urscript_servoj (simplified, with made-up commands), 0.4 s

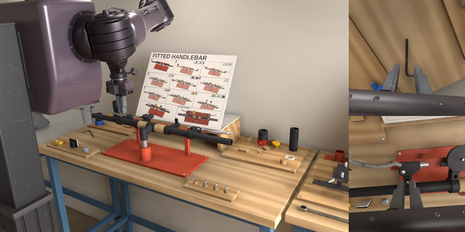R joints 101 -12 -112 74 -69 15 -2, 459 123 149, 0 0 -100, -1 -100 0, 8. L joints 87 60 -112 86 -65 5 172, 487 368 52, -5 -7 -100, -83 56 0, 27. Torso joints 810. Base. Camera -479 -784 545, 78 54 -32, 55 -83 -5
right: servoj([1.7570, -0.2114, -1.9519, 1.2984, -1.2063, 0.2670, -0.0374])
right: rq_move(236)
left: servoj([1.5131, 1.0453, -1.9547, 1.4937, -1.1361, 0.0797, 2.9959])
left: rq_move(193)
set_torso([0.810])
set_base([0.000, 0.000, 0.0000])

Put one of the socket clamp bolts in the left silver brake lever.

right: servoj([1.7406, -0.2138, -1.9643, 1.2907, -1.1961, 0.2568, -0.0410])
right: rq_move(255)
